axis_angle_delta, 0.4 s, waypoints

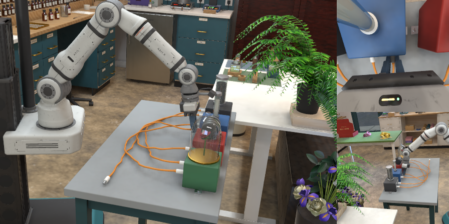R 622 -187 48, 17 -6 -98, -33 -94 0, 12. Camera 291 -1605 687, 14 92 -37, 99 -13 6

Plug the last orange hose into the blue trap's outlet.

position: 1.7 -0.5 0.0; rotation: -0.22 -0.92 -0.32 1.5; gripper: 0.0
